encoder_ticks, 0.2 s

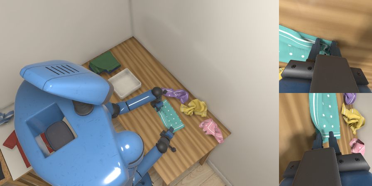R joints -9 -19 106 27 -37 -99, 467 -90 837, 71 39 -58, 66 -10 74, 20. L joints -14 13 84 0 -98 -169, 507 112 815, 0 0 -100, 5 100 0, 30. Torso joints 713. Base. Camera -26 -515 2378, 28 44 -85, 80 -60 -5
1941,1831,3252,2353,1626,918,20,1894,2201,3007,2049,936,122,30,713,0,0,2048

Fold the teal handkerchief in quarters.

1948,1819,3268,2358,1619,911,20,1894,2202,3003,2049,938,122,30,713,0,0,2048
